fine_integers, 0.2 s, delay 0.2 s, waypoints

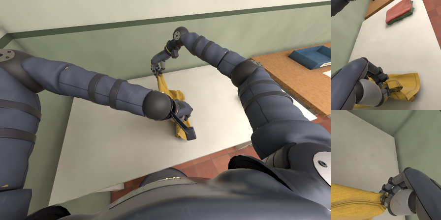R 652 -103 187, -1 0 -100, 34 94 0, 0, tips 17 48 121, 23 59 126, 4 54 124, -13 51 121, -28 53 109. L 323 -131 185, 1 0 -100, -48 88 0, 0, tips 16 -46 122, 21 -61 126, 4 -58 124, -13 -54 121, -28 -56 110. Base. Head -13 55. Camera 120 -17 598, 55 -13 -82, -23 -97 0
65178,-10350,18693,-5338,-30898,-16,0,1654,4826,12136,2261,5925,12646,360,5410,12381,-1254,5127,12144,-2782,5324,10913,32269,-13063,18530,-7778,30351,20,0,1642,-4624,12182,2064,-6104,12637,380,-5792,12402,-1280,-5438,12116,-2762,-5595,10952,0,0,0,-2308,9665

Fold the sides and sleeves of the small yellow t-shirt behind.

64891,-7201,15693,-5360,-31004,-6,0,1692,5726,11739,1993,4489,12123,407,5175,12280,-1255,5120,12145,-2760,5481,10913,32210,-8940,15530,-8213,30397,-56,0,1669,-5570,11775,2004,-4838,12226,399,-5590,12303,-1283,-5614,12110,-2755,-5590,10953,0,0,0,-2308,9665
